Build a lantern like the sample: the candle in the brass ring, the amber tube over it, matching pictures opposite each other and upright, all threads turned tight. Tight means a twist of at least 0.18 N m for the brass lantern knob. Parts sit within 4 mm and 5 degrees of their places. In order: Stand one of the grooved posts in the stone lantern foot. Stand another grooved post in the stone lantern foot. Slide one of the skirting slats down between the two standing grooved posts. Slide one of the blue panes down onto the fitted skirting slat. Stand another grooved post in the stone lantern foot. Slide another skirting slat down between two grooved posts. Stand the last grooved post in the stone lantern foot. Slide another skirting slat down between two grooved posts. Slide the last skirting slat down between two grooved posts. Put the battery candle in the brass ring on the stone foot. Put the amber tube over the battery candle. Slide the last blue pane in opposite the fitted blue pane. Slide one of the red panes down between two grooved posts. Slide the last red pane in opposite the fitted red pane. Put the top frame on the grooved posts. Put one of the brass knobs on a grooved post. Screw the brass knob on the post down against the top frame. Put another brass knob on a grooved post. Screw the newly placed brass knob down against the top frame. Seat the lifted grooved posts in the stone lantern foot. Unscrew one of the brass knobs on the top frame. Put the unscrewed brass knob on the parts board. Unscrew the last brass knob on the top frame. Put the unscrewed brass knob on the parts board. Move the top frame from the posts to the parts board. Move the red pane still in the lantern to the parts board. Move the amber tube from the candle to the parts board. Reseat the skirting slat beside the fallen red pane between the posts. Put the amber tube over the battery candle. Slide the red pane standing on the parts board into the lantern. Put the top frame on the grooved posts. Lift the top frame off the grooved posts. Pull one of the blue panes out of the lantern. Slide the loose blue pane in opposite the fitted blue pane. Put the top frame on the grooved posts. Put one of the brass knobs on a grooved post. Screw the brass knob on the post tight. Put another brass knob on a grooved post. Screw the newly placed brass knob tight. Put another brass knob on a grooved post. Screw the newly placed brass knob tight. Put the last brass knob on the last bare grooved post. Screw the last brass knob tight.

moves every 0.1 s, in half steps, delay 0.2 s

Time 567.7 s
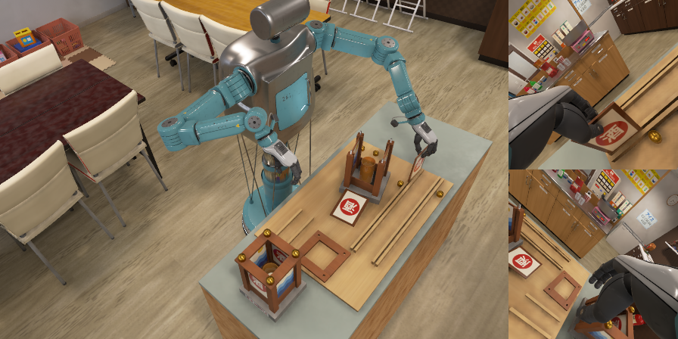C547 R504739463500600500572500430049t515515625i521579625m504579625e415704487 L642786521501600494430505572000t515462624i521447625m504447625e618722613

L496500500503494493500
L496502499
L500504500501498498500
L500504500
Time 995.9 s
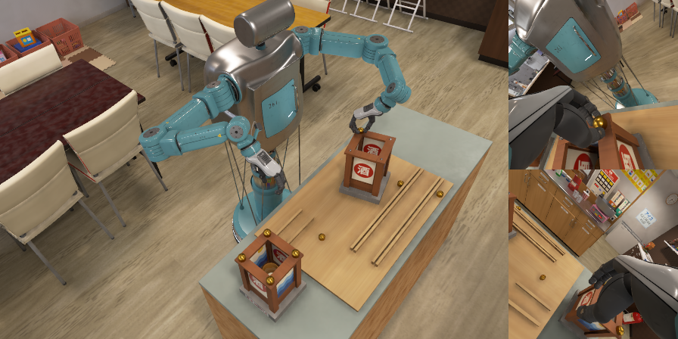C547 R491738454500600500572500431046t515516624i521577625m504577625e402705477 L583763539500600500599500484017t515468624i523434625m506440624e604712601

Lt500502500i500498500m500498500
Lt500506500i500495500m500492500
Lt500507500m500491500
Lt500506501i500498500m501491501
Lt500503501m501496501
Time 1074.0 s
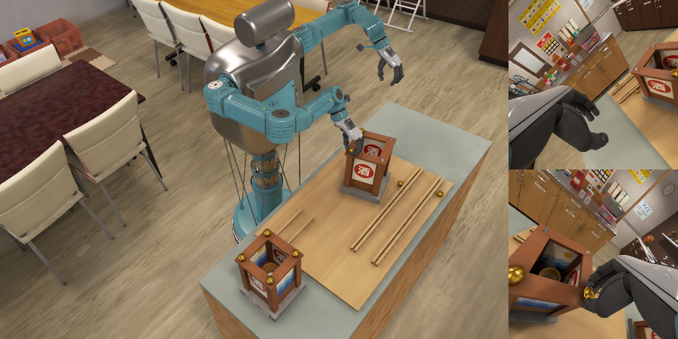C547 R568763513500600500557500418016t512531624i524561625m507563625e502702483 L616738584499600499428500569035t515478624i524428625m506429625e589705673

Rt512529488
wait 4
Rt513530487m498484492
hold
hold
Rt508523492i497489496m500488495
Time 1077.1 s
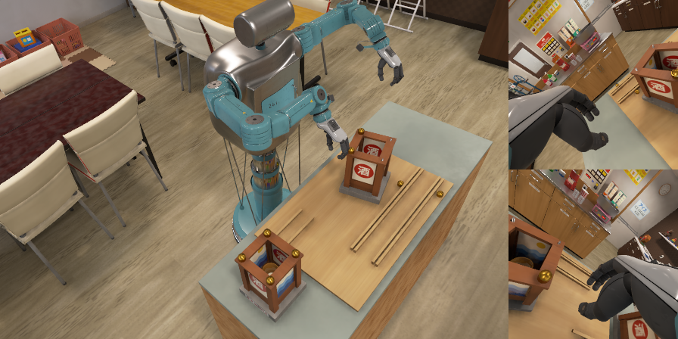C547 R549751498501600500559499419035t515522624i524572625m507571625e483695470 L616738584499600499428500569035t515478624i524428625m506429625e589705673

R417482437502492501500
R417482437500494500500
R420480436499494502500
R420482436499494502500
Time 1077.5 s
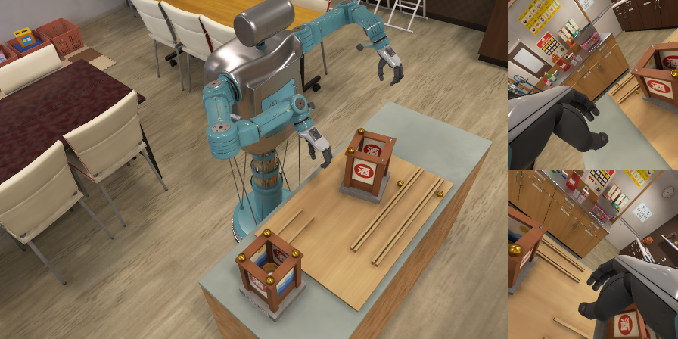C547 R532748485501600500564500423035t515522624i524572625m507571625e458694463 L616738584499600499428500569035t515478624i524428625m506429625e589705673

R420482436500494500500
R417482437500494500500
R417480437499494502500
R419482438499494502500
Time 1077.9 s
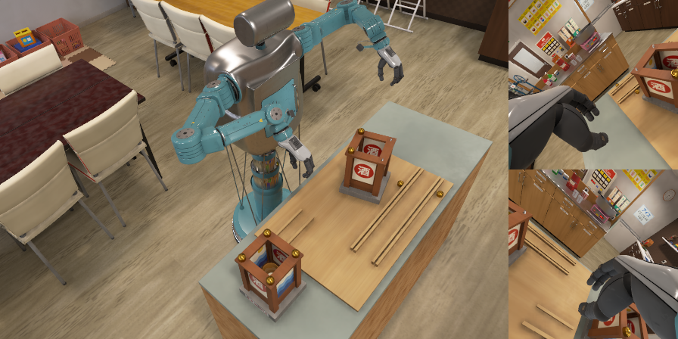C547 R514744472501600500567500426035t515522624i524572625m507571625e431697463 L616738584499600499428500569035t515478624i524428625m506429625e589705673

R422482437500494500500
R429484444500494500500
R442486456500494500500
R469494475
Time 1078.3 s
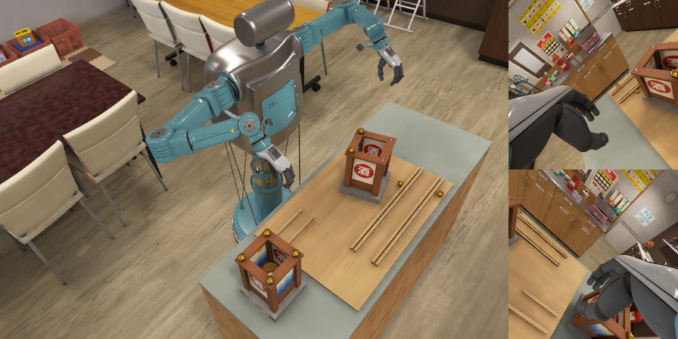C547 R497740458501600500571500429035t515522624i524572625m507571625e409702472 L616738584499600499428500569035t515478624i524428625m506429625e589705673

R490498492
hold
hold
B500500499
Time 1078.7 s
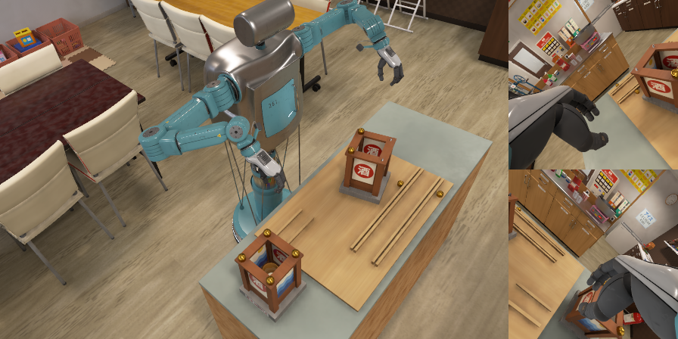C547 R491738454500600500572500431035t515522624i524572625m507571625e402705477 L616738584499600499428500569035t515478624i524428625m506429625e589705673

B500503491
B500508476
B501513460
B502517447
B502520437
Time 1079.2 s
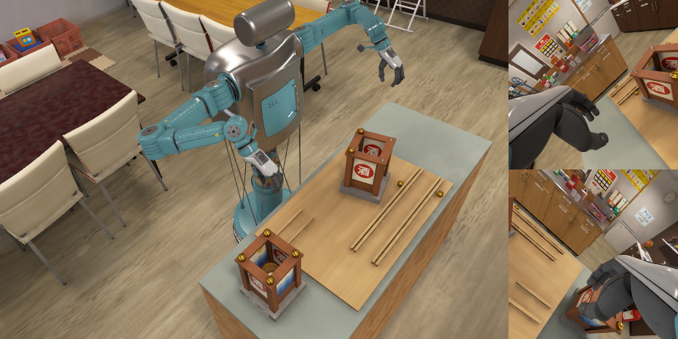C547 R488738455500600500570500428035t515522624i524572625m507571625e399704480 L617738580500600499430500572035t515478624i524428625m506429625e593705670

R501500498 B502521433
B502521434
B502519439
B501516449
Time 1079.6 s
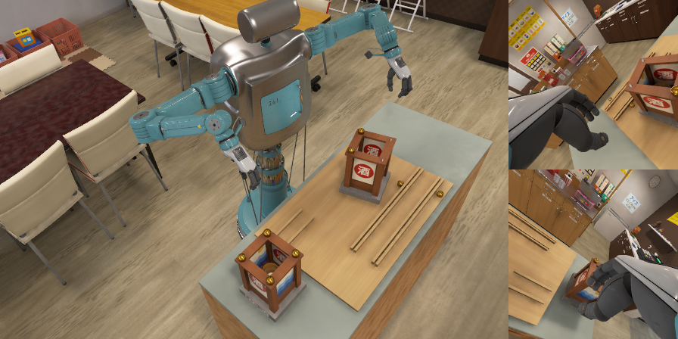C547 R470738461500600500556500417035t515522624i524572625m507571625e388704502 L620738561499600499445500583035t515478624i524428625m506429625e612705654

B501512463
B501506479
hold
hold
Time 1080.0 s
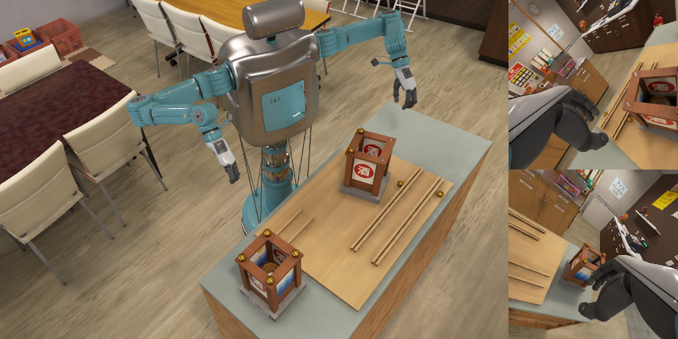C547 R456738469501600500542500409035t515522624i524572625m507571625e381704523 L620738544499600499458500591035t515478624i524428625m506429625e627705637

hold
hold
hold
hold
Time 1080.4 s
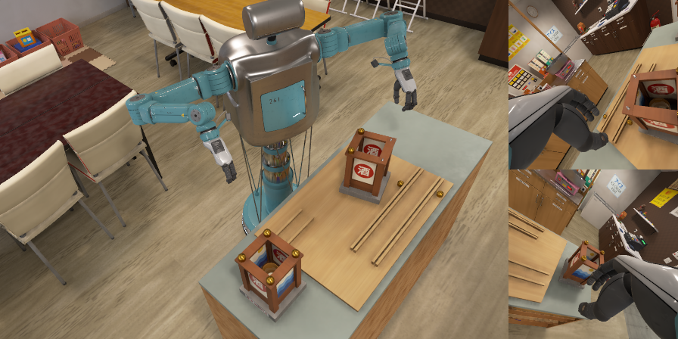C547 R455738469500600500541500409035t515522624i524572625m507571625e380704524 L619738543499600499459500591035t515478624i524428625m506429625e627705635

hold
L503522486499514497500t500502500i500497500m500497500
L507546472500528496500
L508556464500536496500
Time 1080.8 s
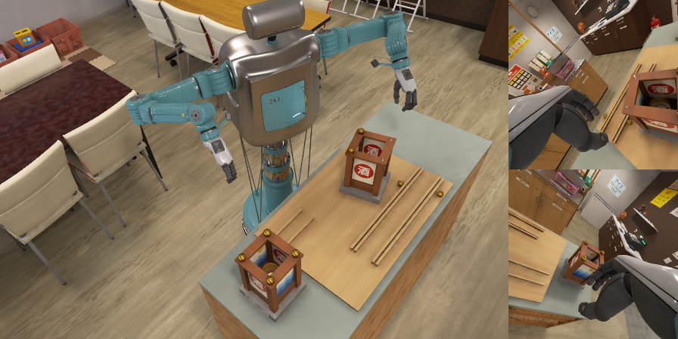C547 R455738469500600500541500409035t515522624i524572625m507571625e380704524 L619739542499600499460501592035t515478624i524428625m506429625e627705635

L506556464498536495500
L506558464498536495500t500501500
L507558466498536495500
L507558466498536495500
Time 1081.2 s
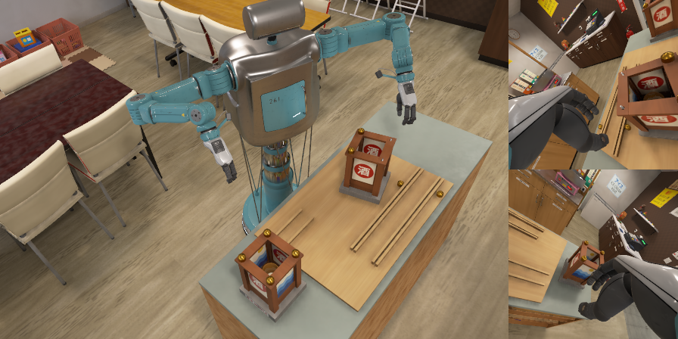C547 R455738469500600500541500409035t515522624i524572625m507571625e380704524 L621751535503600498485502599040t515480624i524425625m506426625e628706632

L507556466498536495500
L507556466498536495500
L506556468498536495500
L505558470498536495500
